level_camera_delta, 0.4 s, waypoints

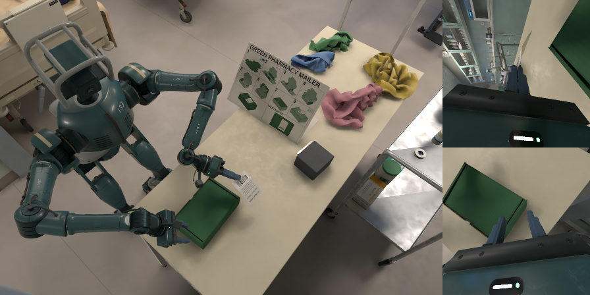R -124 1119 341, 57 81 8, 13 1 -99, 44. L 62 1094 547, 91 34 -23, -28 93 24, 0. Base. Camera 1248, 0 85 53, 100 0 0

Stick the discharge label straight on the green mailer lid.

R501500500500500500500 L361505417500493501499 B500500500
